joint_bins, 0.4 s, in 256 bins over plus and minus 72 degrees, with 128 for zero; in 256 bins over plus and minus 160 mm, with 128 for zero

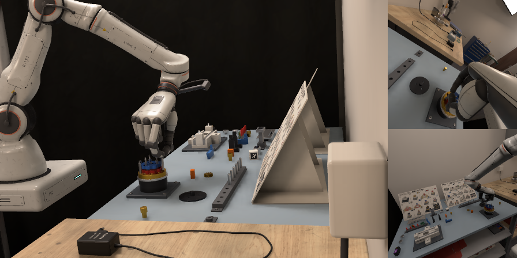R joints -21 19 108 -64 99 106, 512 27 104, -5 -8 -100, -21 -97 9, 0, tips 24 54 155, 26 77 157, 9 64 89, -14 61 79, -31 59 72. Torso joints 506. Base. Camera 948 -1182 424, -26 95 -19, 96 25 -9

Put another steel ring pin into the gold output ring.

128 128 129 129 127 129 0 128 128 128 128 128 128 128 128 128 128 128 129 128 128 128 128 128 128 128
